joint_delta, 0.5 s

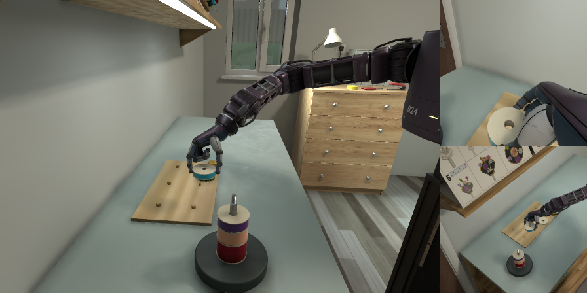R joints 76 35 -91 88 -128 37 -97, 608 -26 107, 3 55 -84, 100 -5 1, 35, tips 13 5 105, 12 69 105, 5 37 55, -8 34 50, -17 33 45. Torso joints 732. Base. Camera 592 550 397, -4 -93 -37, -100 3 2

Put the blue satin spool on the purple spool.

R590392494510616544435485t500520498i502481497m500501498r500501498l500501498 B500500500
